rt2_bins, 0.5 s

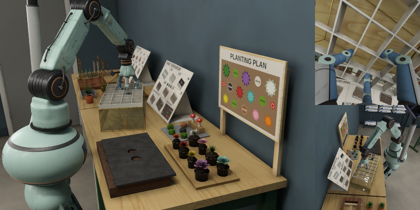R 383 362 157, -1 0 -100, 26 96 -1, 64, tips 0 -44 147, 33 18 147, -34 18 146. Base. Camera 60 -1293 626, 27 91 -32, 95 -30 -4

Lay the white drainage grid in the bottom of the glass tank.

0 128 128 119 128 128 128 167 128 128 128 128 128 128 128 128 128 128 128 128
